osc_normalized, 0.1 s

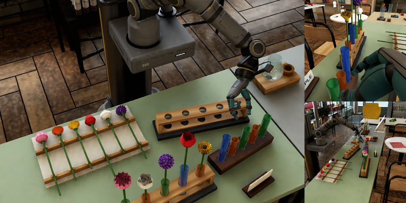R 607 118 159, 70 0 -72, 1 -100 0, 20, tips 13 16 105, 13 62 105, 5 37 62. Base. Camera 1194 -455 1102, -60 26 -75, 40 92 0

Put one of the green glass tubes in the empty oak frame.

[0.046, -0.005, -0.051, 0.000, 0.000, 0.000, 0.49, 0.000, 0.000, 0.000, 0.000, 0.000, 0.000, 0.000, 0.000, 0.000, 0.000, 0.000, 0.000]
